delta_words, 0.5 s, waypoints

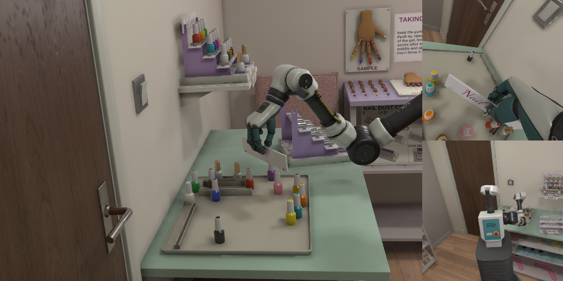R 109 527 1486, -1 100 -1, -90 -1 -45, 0, tips 14 39 124, 23 53 125, 6 53 125, -10 43 56, -22 42 51. Base. Camera 691, -3 31 95, 100 8 0

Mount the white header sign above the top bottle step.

R down 1 cw 1 open 1t502513495i499494498m500493497r500500500l501500500 B539511348
